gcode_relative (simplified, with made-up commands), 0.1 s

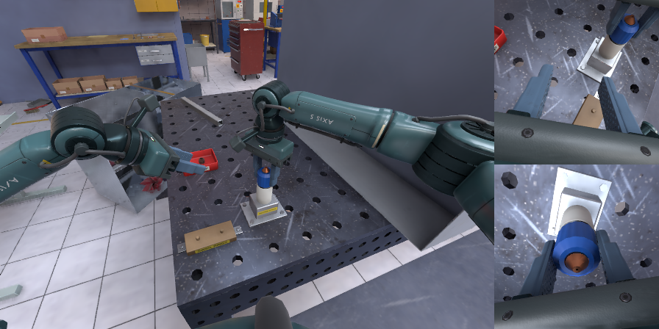R 516 0 141, 0 0 -100, 61 79 0, 41. L 464 167 216, 54 -54 -65, -70 -71 0, 50. Base. Head 6 39. Camera 115 8 504, 77 8 -63, 10 -100 0

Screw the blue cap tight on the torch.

T1 G91 G1 X0.0 Y0.0 Z0.0 A0.0 B0.0 C-11.0 S31.4
